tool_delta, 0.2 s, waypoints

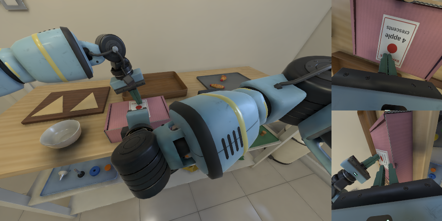R -82 265 254, -23 46 86, 13 89 -44, 11. L -113 278 379, 23 97 7, -94 24 -25, 0. Base. Head 1 41. Camera 367, 0 66 75, 100 0 0

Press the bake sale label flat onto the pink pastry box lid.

R498542494489486492494 L500502508500501500505 B500500500
